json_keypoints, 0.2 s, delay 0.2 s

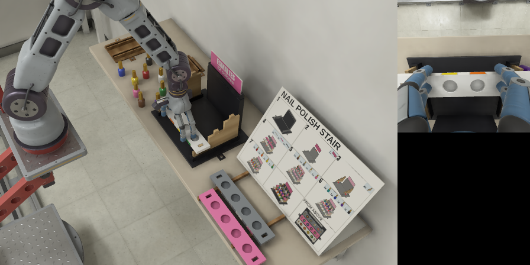R 672 -187 66, -4 0 -100, 1 100 0, 117, tips 19 -67 146, 18 66 146, -18 73 145, -18 -74 144. Base. Camera 186 -1072 1215, 35 54 -77, 84 -54 1
{"arm": {"points": [676.3, -186.5, 185.9, 671.1, -255.3, 66.3, 673.0, -118.5, 65.7], "thumb": [18.6, -66.6, 146.5], "index": [18.4, 66.3, 146.5], "middle": [-18.4, 73.1, 144.7], "ring": [-18.4, -73.7, 144.4]}, "base": [0.0, 0.0, 0.000]}

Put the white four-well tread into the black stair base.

{"arm": {"points": [676.1, -186.4, 181.1, 671.1, -257.6, 61.5, 673.0, -116.2, 60.9], "thumb": [18.6, -69.6, 146.5], "index": [18.4, 70.3, 146.4], "middle": [-18.4, 69.3, 146.6], "ring": [-18.4, -68.6, 146.4]}, "base": [0.0, 0.2, 0.000]}
